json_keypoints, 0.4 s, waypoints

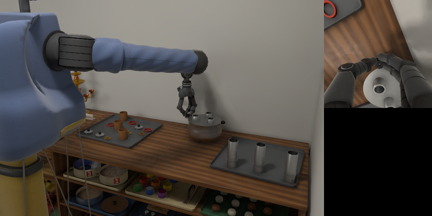R 931 -331 137, 2 1 -100, 87 -50 2, 8, tips 0 -14 176, 15 8 174, -15 25 179. Base. Camera -838 -1066 823, 84 43 -32, 46 -89 -1
{"arm": {"points": [928.5, -331.7, 257.0, 919.1, -323.5, 136.8, 943.7, -337.8, 137.3], "thumb": [0.0, -14.3, 175.5], "index": [15.2, 8.2, 173.9], "middle": [-15.2, 25.1, 179.2]}, "base": [0.0, 0.0, 0.000]}

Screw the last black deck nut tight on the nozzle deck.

{"arm": {"points": [927.9, -330.8, 257.2, 923.5, -323.6, 137.1, 938.3, -337.0, 137.4], "thumb": [0.0, -5.6, 172.1], "index": [15.2, 8.0, 174.1], "middle": [-15.2, 6.2, 172.2]}, "base": [0.4, 0.4, 0.000]}
